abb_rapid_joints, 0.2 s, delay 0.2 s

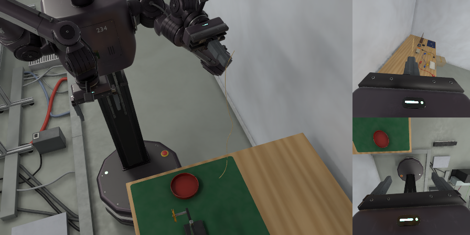R joints 160 13 -132 122 -37 48 -164, 372 -50 1198, 0 0 -100, 0 -100 0, 110. L joints 54 35 -21 124 63 -107 159, 559 305 1419, 94 18 -31, 21 -97 9, 0. Torso joints 824. Camera 1198 20 1985, -66 14 -74, 31 94 -10
T_ROB_R: MoveAbsJ [159.8,13.4,-132.0,121.6,-36.9,47.8,-164.4], vmax, fine, tool0;
T_ROB_R: g_MoveTo 110.0;
T_ROB_L: MoveAbsJ [54.0,35.1,-21.3,124.0,62.7,-106.6,159.0], vmax, fine, tool0;
T_ROB_L: g_MoveTo 0.0;
Set_torso [824.1];

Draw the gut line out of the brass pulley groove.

T_ROB_L: g_MoveTo 0.1;
